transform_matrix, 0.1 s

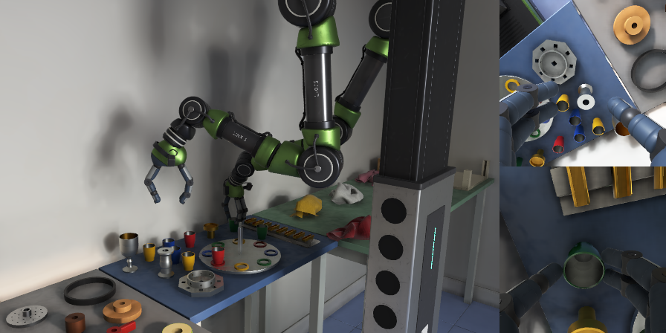R 591 -78 851, -1 0 -100, -99 11 0, 39, tips 0 -29 146, 12 27 147, -12 27 147. L 382 392 1075, 0 0 -100, 64 77 0, 49, tips 0 34 145, 12 -32 147, -12 -32 147. Base. Camera -530 1118 1410, 64 -74 -21, -75 -66 1
right matrix: -0.112 -0.994 -0.005 0.591 -0.994 0.112 -0.004 -0.078 0.005 0.005 -1.000 0.851; gripper: 0.039; thumb: 0.000 -0.029 0.146; index: 0.012 0.027 0.147; middle: -0.012 0.027 0.147
left matrix: -0.769 0.639 0.003 0.382 0.639 0.769 0.001 0.392 -0.002 0.003 -1.000 1.075; gripper: 0.049; thumb: 0.000 0.034 0.145; index: 0.012 -0.032 0.147; middle: -0.012 -0.032 0.147
base: 0.000 0.000 0.000

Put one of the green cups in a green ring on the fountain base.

right matrix: -0.111 -0.994 -0.004 0.590 -0.994 0.111 -0.003 -0.078 0.004 0.003 -1.000 0.848; gripper: 0.019; thumb: 0.000 -0.023 0.146; index: 0.012 0.021 0.147; middle: -0.012 0.020 0.147
left matrix: -0.769 0.639 0.004 0.382 0.639 0.769 0.001 0.392 -0.002 0.004 -1.000 1.076
